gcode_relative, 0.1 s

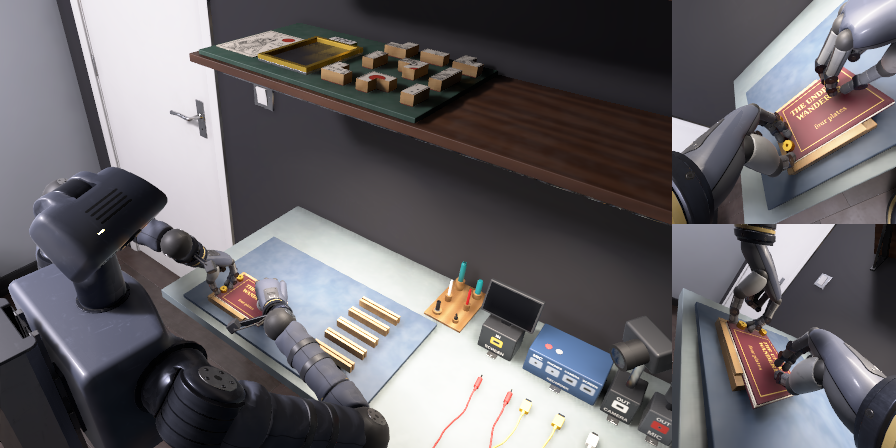R 460 130 54, 29 47 -84, 43 72 55, 4, tips 15 37 124, 23 56 126, 6 56 125, -10 40 66, -22 39 59. L 419 251 53, 0 0 -100, -100 -5 0, 24, tips 15 -28 124, 24 -66 125, 6 -66 125, -10 -40 66, -21 -39 60. Base. Camera -145 -678 1002, 60 56 -57, 69 -72 3

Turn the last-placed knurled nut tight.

T1 G91 G1 X0.0 Y0.0 Z0.0 A0.0 B0.0 C0.0 S12.9
T2 G91 G1 X0.0 Y0.1 Z0.7 A-0.1 B-0.1 C8.3 S23.1
